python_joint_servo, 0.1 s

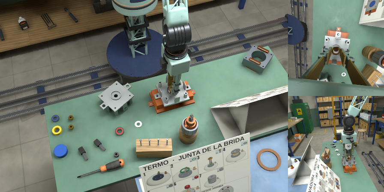R joints 4 48 104 0 28 86, 805 -47 108, 0 0 -100, 100 0 0, 38. Torso joints 235. Base. Camera 1534 -377 1286, -52 14 -85, 30 95 -3
arm.servo_j([0.062, 0.845, 1.808, 0.007, 0.488, 1.503])
arm.gripper.move(0.038)
torso.move(0.235)
base.move(0.000, 0.000, 0.000)

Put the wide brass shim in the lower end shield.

arm.servo_j([0.063, 0.848, 1.806, 0.007, 0.488, 1.503])
arm.gripper.move(0.035)
